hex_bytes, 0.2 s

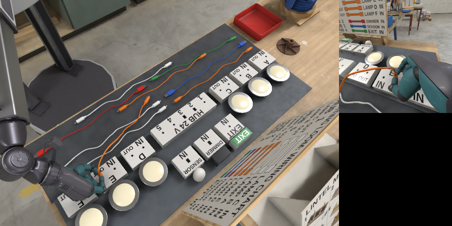R -192 709 184, 42 77 48, 63 14 -77, 0, tips 18 36 104, 19 58 103, 7 32 70, -8 28 67, -17 29 62. Base. Camera 769, 1 87 49, 100 -1 0

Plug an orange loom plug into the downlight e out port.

7E2805817800800800FFF800800800800800800800800800800800800800800800800800800
